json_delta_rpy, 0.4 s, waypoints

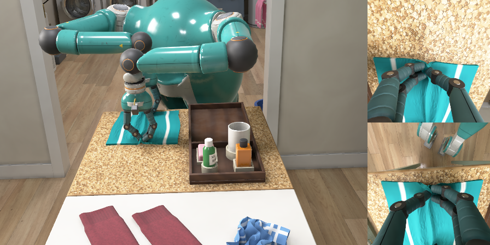R 299 20 820, 0 0 -100, -50 87 0, 0, tips 0 -4 143, 12 12 143, -12 11 146. L 476 124 820, 0 1 -100, 51 -86 -1, 0, tips 0 1 144, 12 -15 143, -12 -11 147. Base. Camera 1402 868 1398, -77 -49 -42, -52 85 -4

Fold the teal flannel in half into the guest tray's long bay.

{"right": {"position": {"x": 0.0, "y": 0.0, "z": 3.1}, "thumb": {"thumb_x": 0.0, "thumb_y": 23.3, "thumb_z": -16.1}, "index": {"index_x": 0.0, "index_y": -14.0, "index_z": -6.1}, "middle": {"middle_x": 0.0, "middle_y": -25.1, "middle_z": -12.1}}, "left": {"position": {"x": 0.9, "y": 0.5, "z": 2.5}, "thumb": {"thumb_x": 0.0, "thumb_y": -27.5, "thumb_z": -19.8}, "index": {"index_x": 0.0, "index_y": 13.0, "index_z": -5.0}, "middle": {"middle_x": 0.0, "middle_y": 28.7, "middle_z": -14.5}}, "base": {"forward": -0.2, "left": 0.0, "turn_left": 0.0}}
